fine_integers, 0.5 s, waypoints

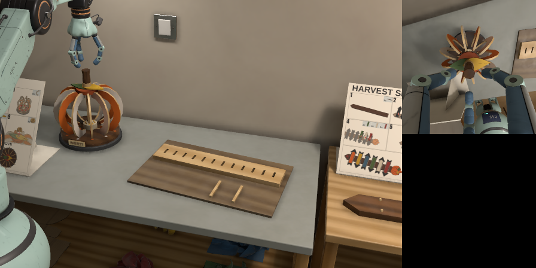R 655 67 291, 1 0 -100, -67 -74 -1, 54, tips 0 -35 146, 30 18 147, -30 18 146. Base. Camera -774 -700 831, 86 22 -45, 26 -97 3
65526,6712,29147,-29265,11297,-122,5443,0,-3522,14624,3046,1755,14659,-3035,1796,14649,0,0,0

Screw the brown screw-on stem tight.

65270,6424,27410,-29718,10036,-121,2693,0,-2771,14424,1996,1155,14309,-2035,1196,14299,4,-12,0
